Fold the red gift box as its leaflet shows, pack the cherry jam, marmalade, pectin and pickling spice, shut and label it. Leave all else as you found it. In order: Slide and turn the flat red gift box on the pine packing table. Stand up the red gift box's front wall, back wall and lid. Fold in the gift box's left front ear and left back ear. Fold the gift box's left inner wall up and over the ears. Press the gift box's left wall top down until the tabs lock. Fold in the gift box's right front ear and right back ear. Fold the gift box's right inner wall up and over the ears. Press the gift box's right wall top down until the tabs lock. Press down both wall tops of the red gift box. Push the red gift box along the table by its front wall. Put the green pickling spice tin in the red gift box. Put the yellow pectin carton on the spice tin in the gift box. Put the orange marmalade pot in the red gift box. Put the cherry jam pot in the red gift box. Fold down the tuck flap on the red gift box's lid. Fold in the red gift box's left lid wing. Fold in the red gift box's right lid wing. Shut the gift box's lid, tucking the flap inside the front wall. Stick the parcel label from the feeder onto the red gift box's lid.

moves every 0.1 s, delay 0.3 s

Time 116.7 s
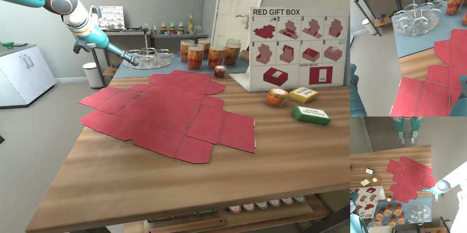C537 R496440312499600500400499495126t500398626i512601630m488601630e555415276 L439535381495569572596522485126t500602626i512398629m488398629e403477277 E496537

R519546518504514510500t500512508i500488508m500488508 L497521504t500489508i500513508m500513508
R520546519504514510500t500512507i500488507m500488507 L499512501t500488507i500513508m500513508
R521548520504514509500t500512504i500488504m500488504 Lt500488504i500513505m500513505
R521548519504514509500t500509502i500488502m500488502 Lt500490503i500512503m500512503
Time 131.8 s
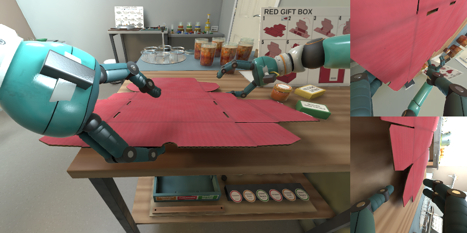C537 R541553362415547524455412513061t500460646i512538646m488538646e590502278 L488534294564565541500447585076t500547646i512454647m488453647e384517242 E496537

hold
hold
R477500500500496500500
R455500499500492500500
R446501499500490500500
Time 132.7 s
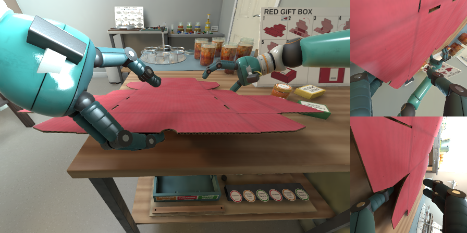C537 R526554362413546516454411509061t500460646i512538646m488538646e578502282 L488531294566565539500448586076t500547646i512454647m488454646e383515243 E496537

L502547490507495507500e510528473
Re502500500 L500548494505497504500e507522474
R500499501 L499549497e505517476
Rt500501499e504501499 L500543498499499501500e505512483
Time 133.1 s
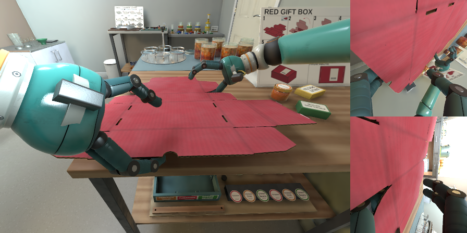C537 R517554362413547511453412506061t500460646i512538646m488538646e567500286 L488543292559566547501442581076t500547646i512454647m488454647e386523237 E496537

L500530500497498502500
L500517501497499502500
hold
L500502500499500500500
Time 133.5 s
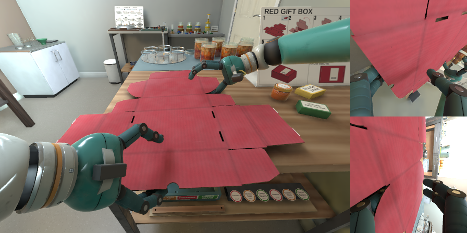C537 R517554362412547511453412506061t500460646i512538646m488538646e567499286 L488562290555566551500439579076t500547646i512454647m488454647e389530228 E496537

hold
hold
Rt500501501 L501506505496496501500
L503511510492491503500
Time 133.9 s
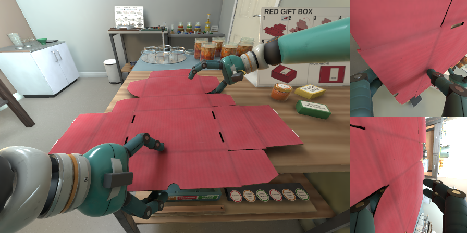C537 R517554362412547511454412506060t500461645i512538646m488538646e567499286 L488567290553569550501441581076t500547646i512454647m488454647e390532227 E496537

L506507509486488504500
R500499499502499500500t500498500i500503500m500503500 L506503505482486504500
R501496496514493501500t500497500 L505502503480487503500t500496500
R502491492526486502500t500499500i500501500m500501500 L504502502480489503500
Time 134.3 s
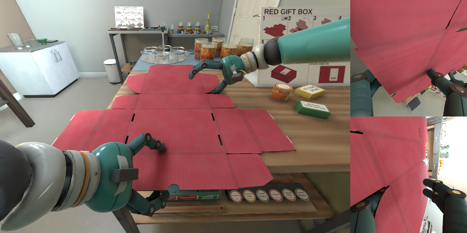C537 R517554362412547511453412506060t500461646i512538646m488538646e567499286 L489569292549572549497445584078t500548646i512454647m488454647e394533229 E496537

R503487489528486503500t500496500i500504500m500504500 L503503503479490502500t500494501
R503485488522489503500t500498500i500502500m500502500 L503503504477489501500t500493501
R504486485518491503500t500495499i500505500m500505500e532504487 L502504504475489501500t500492502
R504487484517492503500i500503500m500503500 L502505505474490500500
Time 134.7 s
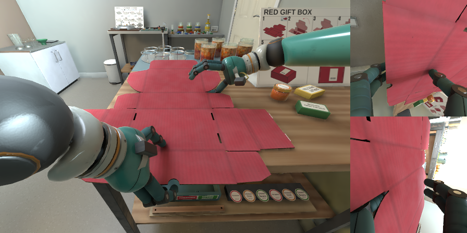C537 R517553360411545511454412490065t500458646i512540646m488540646e574502284 L491567293539582541484462591080t500551645i512454647m488454647e404536238 E496537

R504488482517493503500t500492499i500509500m500509500 L502506505475488499500t500493501m500501500
R504487480516493503500t500496500i500502500m500502500 L502507505478486499500t500491501i500503500m500506500
R504488478516493503500t500493500i500509500m500509500 L502508504479484499500t500487500i500507499m500511500
R504490476517494503500t500493500i500505500m500505500 L502509504479483498500t500482500i500511499m500516500
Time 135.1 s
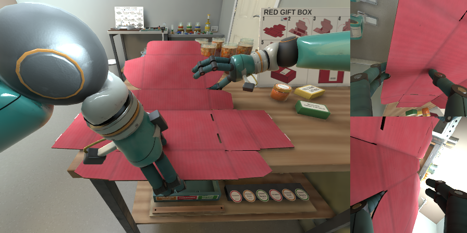C537 R518546353407537510464420452077t500450645i512544646m488544646e587505278 L493563294533592521470489595082t500550645i512454647m488450647e413534247 E496537

R504493476516494502500t500494500i500509500m500509500 L502509504479484497500
R504494475515493500500t500491500i500508500m500508500 L502510503479484496500t500486500i500504500m500513500
R503495475515493499500t500498500i500507500m500507500e520501484 L502511502481484496500t500491501i500498501m500509501
R504497474515493499500t500494500i500508500m500508500e519500483 L502512502483483496500t500494501i500495501m500506501
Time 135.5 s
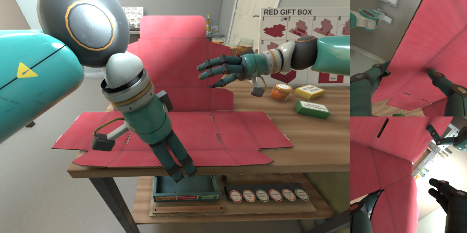C537 R520541344405530509473434430095t500440645i512551647m488551647e597509269 L495560296531595508452508587076t500548644i512460646m488449646e420533251 E496537

R504499475515493499500t500498500i500506500m500506500e516503483 L503512501485483496500t500497501i500495500m500504501e505503498
R503501476515493499500t500492500i500509500m500509500e514505483 L503513500486483496500t500499502i500496500m500502501e499500499
R502503477515494500500t500497501e512506483 L503513500488483496500i500496500e498502498
R501504477516493500500t500496500i500509499m500509499e509509482 L503513500489483496500t500501501m500501500
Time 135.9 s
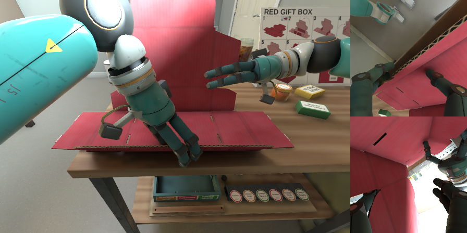C537 R521539332405529506480452415112t500431644i512560647m488560647e605511262 L497559299534594498437525574070t500544644i512462647m488453646e424532253 E496537

R501506478516493500500t500502502i500506500m500506500e504514482 L503513499489483496500m500501500
R502508480516493500500t500498498i500512495m500512495e500517482 L503513499489484495500t500502501i500498500
R501506486512494500500t500496497i500511494m500511494e498514487 L502513499491488495500t500503502m500502500
R499502494t500497497 L502513497494493496500
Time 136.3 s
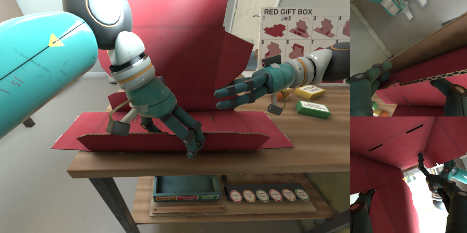C537 R522541323404529503487470406126t500422643i512569647m488569647e610514254 L497558301537593498425532558071t500543644i512458647m488453647e424531255 E496537

Ri500505497m500505497
Rt500503501 Li500499500
Rt500504503 Lm500501500
R499500501501500497500t500501501i500505497m500505497
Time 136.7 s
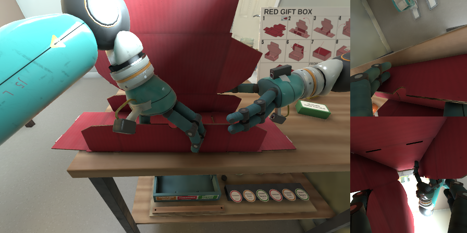C537 R523544316404529501495488401126t500416639i512581642m488581642e610519249 L498557302540592498417537542070t500541644i512456647m488453647e425533254 E496537

R498500501504502489500t500499499i500506496m500506496
R497501502506503482500t500498498
R497503503506503479500 Lt500505502
R498508505504502480500
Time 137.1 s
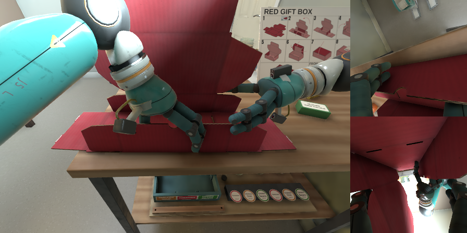C537 R524544316405530501495489401126t500416639i512585640m488585640e610518249 L498557302540592499417536542070t500541644i512455647m488453647e425532254 E496537

R497514507502501483500t500500501
R496516508500500488500t500500501 L502508496496502497500
R497510505500499493500 L503496497499512500500
L502480497503520503500e492477522
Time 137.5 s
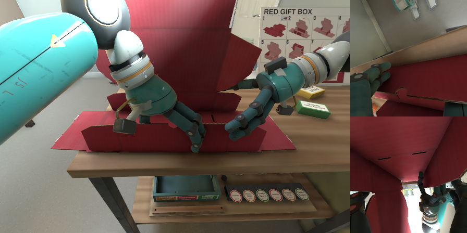C537 R524546317415552507490496401126t500413637i512590637m488590637e614509252 L498557302539592499417536542070t500541644i512455647m488453647e425532254 E496537

Rt500502501 L498461497509522503500t500503500i500499500e479463530
L489455496512521502500e467457528
Ri500498501 L478465498512521499500e462467514
L466477503512521496500
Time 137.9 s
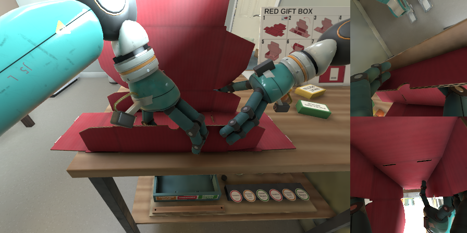C537 R523550319423563507490499401126t500411636i512591636m488590637e613507256 L499554301536593494423533555074t500546646i512455647m488454647e425528259 E496537

L456490508511520494500
Rt500500501i500497502 L450498511510519493500
L448501512509519492500
Rt500501500 L448502512509519492500
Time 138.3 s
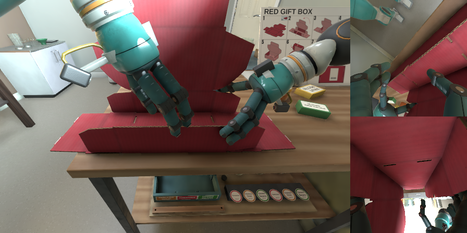C537 R523551319423563507490499401126t500411636i512591635m488590637e613507256 L490538301535594501445520581076t500547645i512454647m488454647e409514265 E496537

Rt500501500i500496502 L449502512509519492500
L449502512510518493500
L448502512510518493500e480496480
Ri500497502 L454506512508516492500t500507500i500493500m500493500
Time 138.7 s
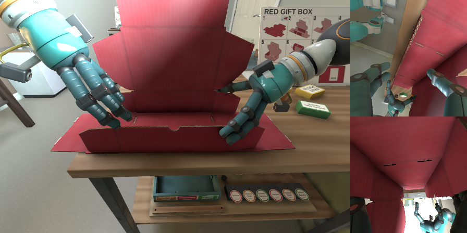C537 R523551319423563507490499401126t500410636i512591635m488590637e613507256 L468537306547588502472512595076t500547645i512454647m488454647e391512255 E496537

L471515512505509490500t500515500i500484500m500485500
L485523512502503488500t500523500i500478500m500479500
L491525512501501488500t500523499i500478499m500478499
Rt500501501 L493526511500500488500t500524493i500474491m500473492
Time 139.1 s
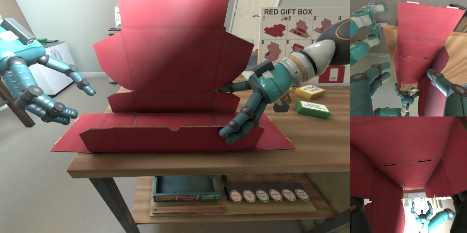C537 R523551319423563507490499401126t500410635i512590636m488590637e613507256 L447538311558582500498501600079t500549645i512453647m488453647e382511246 E496537

L497526511500500489500t500522488i500472486m500472486
L502527511500499489500t500523484i500475485m500475485
L507526510500499490500t500514489i500484490m500484490
L508522507500500492500t500509493
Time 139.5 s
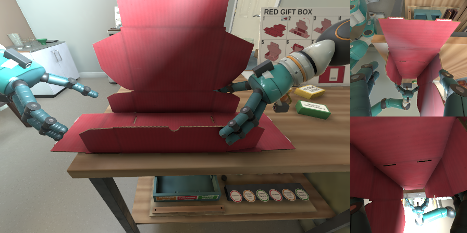C537 R523551319423563507490499401126t500410635i512590636m488590637e613507256 L443546316570571499502500600126t500573645i512429647m488430646e384516244 E496537

Ri500497503 L505512504500500496500
hold
R500502500i500497503
hold
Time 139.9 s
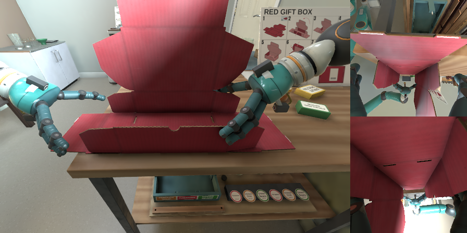C537 R523551319423563507490499401126t500409635i512590636m488590637e613507256 L445557320581558499501500600126t500597630i512402632m488401631e391521246 E496537

Rt500497498i500501500m500504497 L503501499
Rt500496497i500502499 L510501499
Rt500496497 L517502498500499500500
Rt500498498i500500499m500502499 L520502498
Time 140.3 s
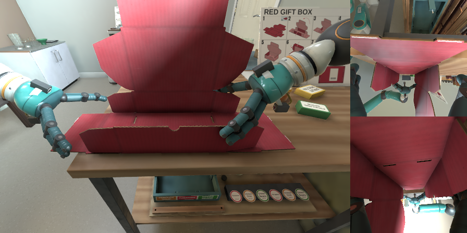C537 R523551319423563507490499401126t500409635i512591636m488590637e613507256 L446558321582557499501500600126t500599628i512401631m488401631e392521246 E496537

Rt500499499 L517502498
hold
hold
L500500500t500497503i500503502m500502501
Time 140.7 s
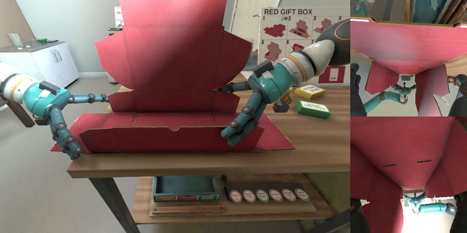C537 R523551319423564507490498401126t500404631i512595634m488594634e613507256 L452559320582558500500500600126t500599628i512401631m488401631e393523245 E496537

Rt500501501 Lt500488510i500512508m500511507
L501500501t500487510i500513508m500512507
Lt500486510i500511507m500511507
Rt500502502 Lt500499500i500510506m500495496
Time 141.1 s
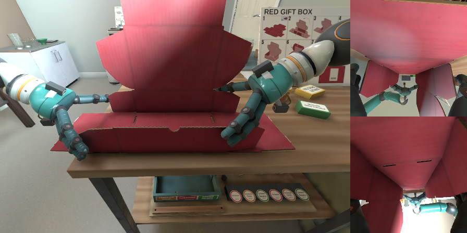C537 R523551319423563507490499401126t500403631i512595633m488594634e613507256 L454559319582557500500500600126t500598629i512402631m488401631e394524245 E496537

L501501500i500512508m500492495
Rt500503502 Li500512507
Lt500498501i500501500m500501500
L500500500t500494504i500500499m500505503
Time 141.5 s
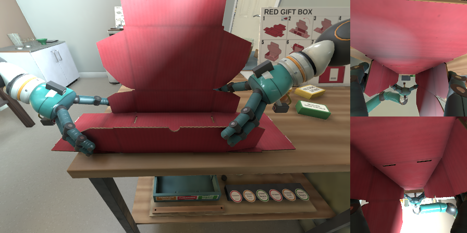C537 R523551319423563507490499401126t500403631i512594633m488594634e613507256 L454559320582557500500500600126t500586639i512414639m488412638e394524245 E496537

hold
Lm500503502
L500499500t500497502i500501501m500503502
Ri500498501 Lt500496502i500503501m500503501
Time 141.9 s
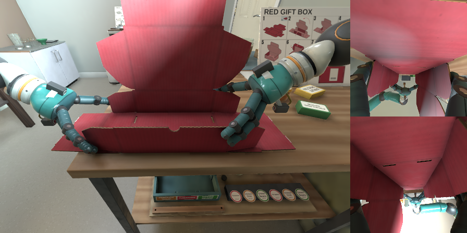C537 R523551319423563507490499401126t500405632i512594633m488594634e613507256 L454559320582557500500500600126t500587638i512422644m488407634e394524245 E496537

L500499500t500496502m500503501
L500499500i500503502
L500499500i500502501m500502501
L500499500t500495503i500505503m500504503
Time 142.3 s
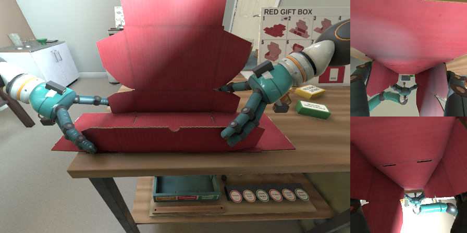C537 R523551319423563507490499401126t500405632i512594633m488594634e613507256 L454559319582557500500500600126t500583640i512422644m488411637e393524245 E496537

Rt500502502i500500501 L500499500t500495503m500504503
Ri500501500 L500499500t500494503i500506502m500505503
L500499500t500494503i500506502m500505503
Ri500498501 L500498500t500494503i500507503m500505503
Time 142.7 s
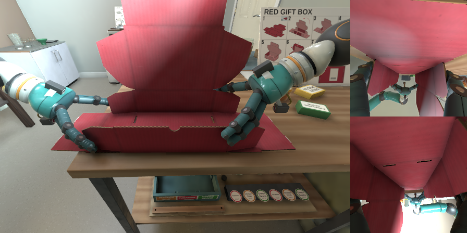C537 R523551319423563507490499401126t500405632i512593634m488594634e613507256 L454558319582557500500500600126t500581642i512424645m488413637e393524245 E496537

Lt500493503i500507503m500505503
Rt500502501 L499499500t500492503i500508503m500506503
Lt500492503i500509502m500506503
Lt500491503i500510501m500508504
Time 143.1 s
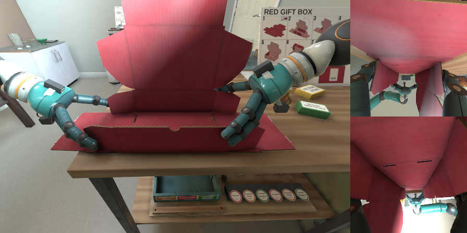C537 R523551319423563507489499401126t500405632i512596633m488594634e613507256 L454558319582557500500500600126t500574645i512429647m488419642e393523245 E496537

L501500501t500488502i500513500m500511505
Ri500499501 Lt500488502i500511500m500510504
L501500500t500488501i500510500m500509503
Rt500501501 Lt500489500i500509500m500508503
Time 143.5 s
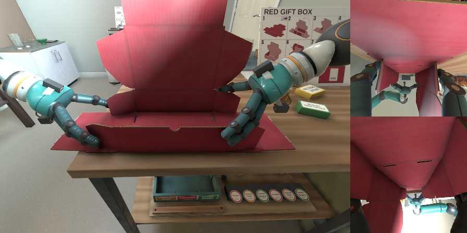C537 R523551319423563507489499401126t500405632i512594633m488594634e613507256 L453557319582557500500500600122t500568648i512435649m488425645e393523245 E496537

L501500500t500490499i500510499m500507502
Lt500492498i500510499m500507501
L502500500t500492498i500510499m500507500
Ri500497502 Lt500495498i500507499m500506499
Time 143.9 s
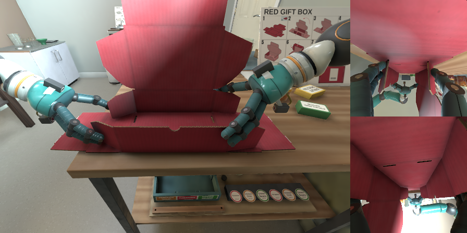C537 R523551319423563507489499401126t500405632i512595633m488594634e613507256 L454557319582557500500500600097t500555649i512446649m488437650e393523245 E496537

L502500500t500499498i500502499m500503498
Lt500502499i500499499m500500498
L502500501t500500499i500500499m500502498
L502500501t500498499i500502499m500503499
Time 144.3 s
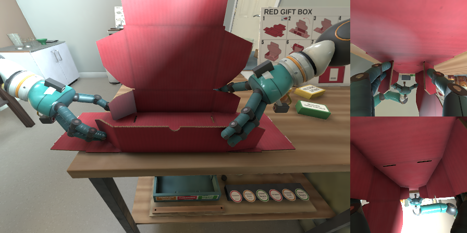C537 R523551319423563507489499401126t500405632i512595633m488594634e613507256 L454557319582557500500500600082t500548648i512455648m488443650e393523245 E496537

L503500500t500496499i500504499m500504499
L503500500t500496500i500504500m500504500
L503501500t500496500i500504500m500504500
Lt500496500m500504500
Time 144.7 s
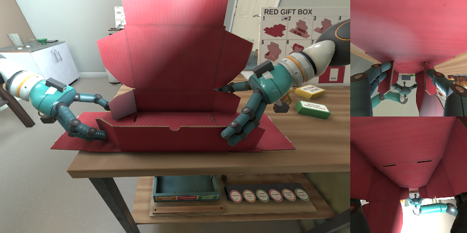C537 R523551319423563507489499401126t500405632i512594633m488594634e613507256 L455557319582558500500500600082t500549646i512456647m488445648e393523246 E496537

L503500500t500496500m500504500e504504499
L504500500t500496500i500503500m500505500
L504500500t500495500i500504500m500506500
L504500501t500495500i500505500m500506500
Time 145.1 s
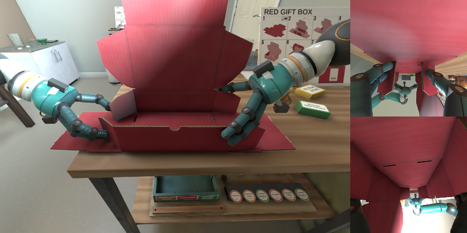C537 R523551319423563507489499401126t500405632i512594633m488594634e613507256 L456557319582558500500500600075t500545645i512460646m488448647e394524246 E496537

Lt500495500i500505500m500506500
L502500500t500495499i500505500m500506500
Lt500495499i500504500m500507500
Lt500495500i500504500m500507500
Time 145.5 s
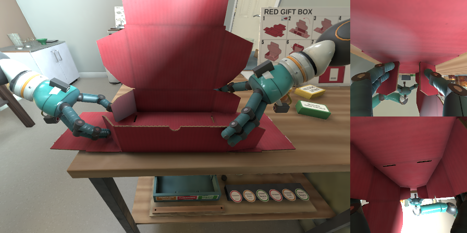C537 R523551319423563507489499401126t500405632i512594633m488594634e613507256 L457557319582558500500500600066t500541645i512464646m488452647e395525246 E496537

Lt500495500i500504500
L502500501t500495500m500507500
L510499501t500495499i500504499m500507499
Ri500497502 L519498501500501500500
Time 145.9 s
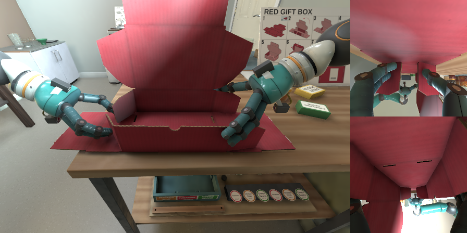C537 R523551319423563507489499401126t500405632i512594633m488594634e613507256 L457557319582558500500500600058t500536645i512468646m488455647e395525246 E496537

L526499502t500496500m500506500
L529500502t500495500i500502500m500506500
L532501501t500495500i500503500m500506500
L533501501t500494499m500506499
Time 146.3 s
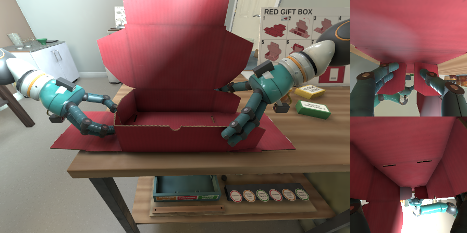C537 R524551319423564507489499401126t500405632i512594633m488594634e613507256 L461557319582558499501500600048t500531644i512473646m488461646e396525247 E496537

L532501501t500495499i500503499m500506499
L532501501i500502500
Ri500498502 L532502501t500503500i500498500m500501500
L528501500t500509502i500492501m500496501
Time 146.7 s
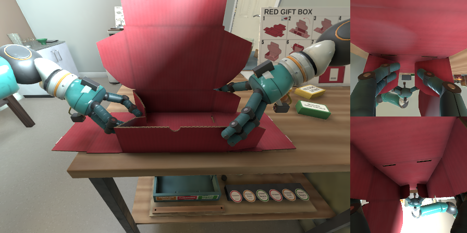C537 R523551319423563507490499401126t500405632i512594634m488594634e613507256 L474557320582558499502500600037t500525644i512475646m488468646e402526249 E496537

L517501497t500512502i500490501m500494501
Ri500497502 L501500495t500511502i500492501
L477499497t500508501m500496501
L458498500t500506500e482497491
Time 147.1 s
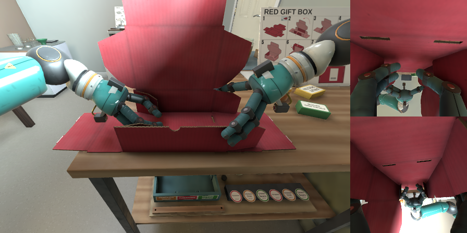C537 R523551319423563507489499401126t500404631i512595633m488594634e613507256 L487557320582558499501500600036t500526644i512474646m488471646e408528252 E496537

Ri500497502 L450498501m500497501
Rt500503502 L451498501t500502500m500498500
L451497502m500499500
R499501497 L455496499497497500500t500494499i500504499m500505499
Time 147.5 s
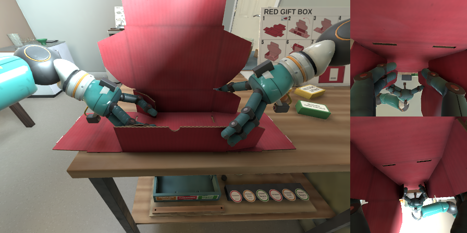C537 R523551319423563507489499401126t500404631i512595633m488594634e613507256 L479557319582558499501500600053t500537646i512467646m488466647e404528249 E496537

R498501489e505498496 L465493489489490499500t500483497i500512498m500514498
R497502482e508497493 L474490481481483499500t500496500i500504500m500505500
R497502478500499501500 L477489477478480499500t500496501i500503501m500504500
R498502477 L478488477478479499500t500496500i500502500m500503500
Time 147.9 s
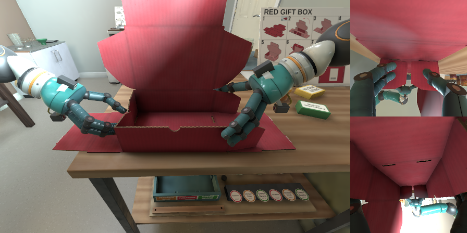C537 R523551319423563507489499401126t500405632i512594634m488594634e613507256 L459556319582558500500501600054t500537645i512467646m488465647e395524246 E496537

R498502477499499500500 L478489478478480499500t500500501i500500501m500501500e480497471
R498502477499498500500 L478489478477480499500t500496499i500503499m500503499
R497501477 L479489478477480499500t500500501i500500501m500500501
R498501479 L478490479478479499500
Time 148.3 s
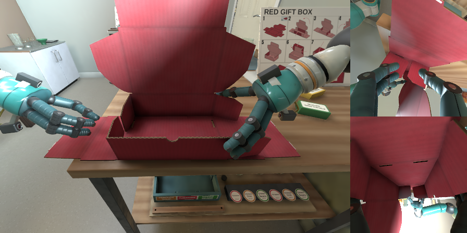C537 R522551312423563507490499401126t500405632i512594634m488594634e617506252 L449552312582558504476526593040t500530645i512473646m488473646e384523234 E496537

R499502487i500498501 L477495483478480498500m500499501
Rt500504503 L478500487477480497500
L478505492477480497500
L478509495477480496500
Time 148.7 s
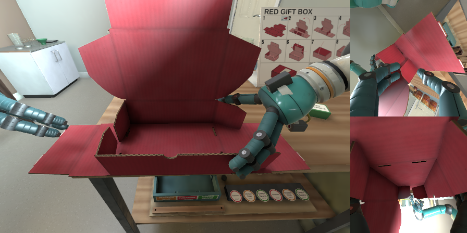C537 R521551303423563506491499400126t500404631i512594634m488594634e620505248 L438547302579560511448556564035t500527646i512474647m488474647e375519222 E496537

Rt500504504i500499501 L477512498477480495500
Rt500505504 L479513500478482496500
L483511500483486497500e499500498
Ri500499501 L489507500489490498500
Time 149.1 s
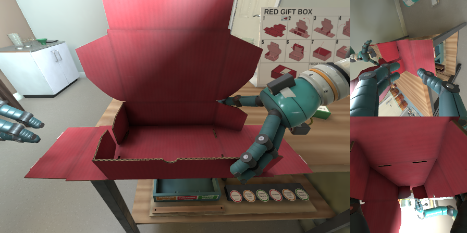C537 R521551302423563506491499400126t500404631i512593634m488594634e620505248 L428548298578562514437574524036t500527646i512474647m488474647e371516216 E496537

L495504500494495499500
R499501498
hold
hold
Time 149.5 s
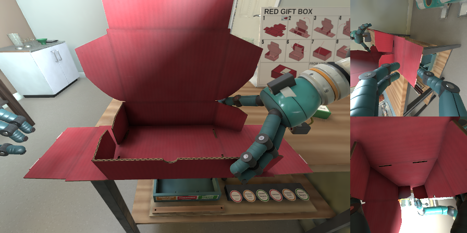C537 R521551302423563506491499400126t500405632i512595633m488594634e620505248 L421553298578561515439579491036t500527646i512474647m488474647e370515214 E496537

R500503501 L500514503
R500504503i500497502 L502527507
L508529508
R499503501 L515522508
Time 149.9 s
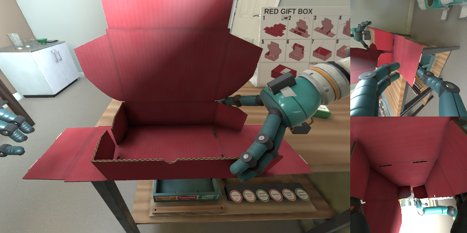C537 R521551302423563506491499400126t500405632i512595633m488594634e620505248 L421553298577562514439579488036t500527646i512474647m488474647e370515214 E496537

L524513505
L529503502
Rt500503502 L520491501
L507483500
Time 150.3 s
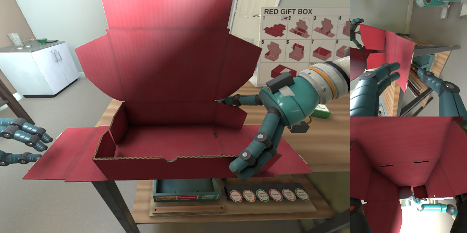C537 R521551303423563506491499400126t500406632i512595633m488594634e620505248 L424563301578561514440579489036t500527646i512474647m488474647e374519218 E496537

L500479500
L501477500500501499500e497494501
L505471501500506498500e499494509
Rt500502501 L510466501501510496500
